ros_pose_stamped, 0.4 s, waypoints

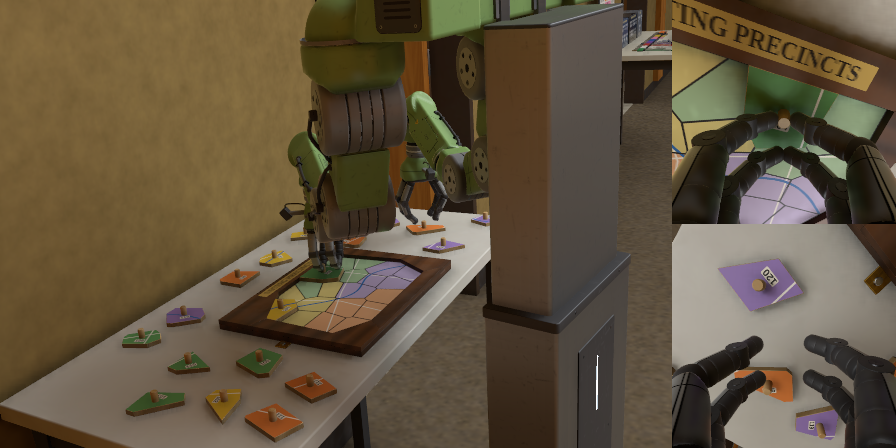R 425 -451 69, 0 0 -100, 61 79 0, 36, tips 18 -26 146, 18 26 146, -18 26 146, -18 -26 146. L 481 -160 42, -5 -4 -100, 43 -90 2, 8, tips 18 12 146, 18 -13 146, -18 -6 146, -18 6 146. Base. Camera -543 982 657, 62 -71 -32, -77 -63 -10
right_pose: {position: {x: 0.4253, y: -0.4511, z: 0.0691}, orientation: {x: 0.323, y: 0.946, z: -0.001, w: 0.002}}
right_gripper: {position: 0.0356}
right_thumb: {thumb_x: 0.0185, thumb_y: -0.0257, thumb_z: 0.1465}
right_index: {index_x: 0.0184, index_y: 0.0259, index_z: 0.1463}
right_middle: {middle_x: -0.0184, middle_y: 0.0258, middle_z: 0.1461}
right_ring: {ring_x: -0.0184, ring_y: -0.0258, ring_z: 0.1461}
left_pose: {position: {x: 0.4808, y: -0.1600, z: 0.0418}, orientation: {x: 0.976, y: 0.218, z: -0.027, w: 0.014}}
left_gripper: {position: 0.0085}
left_thumb: {thumb_x: 0.0184, thumb_y: 0.0119, thumb_z: 0.1458}
left_index: {index_x: 0.0184, index_y: -0.0126, index_z: 0.1459}
left_middle: {middle_x: -0.0184, middle_y: -0.0063, middle_z: 0.1458}
left_ring: {ring_x: -0.0184, ring_y: 0.0063, ring_z: 0.1458}
base: {forward: 0.0000, left: 0.0000, turn_left: 0.000}

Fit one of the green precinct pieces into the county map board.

right_pose: {position: {x: 0.4408, y: -0.4310, z: 0.0688}, orientation: {x: 0.318, y: 0.948, z: 0.000, w: 0.001}}
right_thumb: {thumb_x: 0.0185, thumb_y: -0.0257, thumb_z: 0.1464}
right_index: {index_x: 0.0184, index_y: 0.0258, index_z: 0.1463}
right_middle: {middle_x: -0.0184, middle_y: 0.0259, middle_z: 0.1461}
right_ring: {ring_x: -0.0184, ring_y: -0.0259, ring_z: 0.1461}
left_pose: {position: {x: 0.4810, y: -0.1600, z: 0.0418}, orientation: {x: 0.976, y: 0.218, z: -0.027, w: 0.014}}
left_gripper: {position: 0.0143}
left_thumb: {thumb_x: 0.0184, thumb_y: 0.0144, thumb_z: 0.1459}
left_index: {index_x: 0.0184, index_y: -0.0152, index_z: 0.1461}
left_middle: {middle_x: -0.0184, middle_y: -0.0089, middle_z: 0.1460}
left_ring: {ring_x: -0.0184, ring_y: 0.0089, ring_z: 0.1460}
base: {forward: 0.0001, left: 0.0000, turn_left: 0.000}
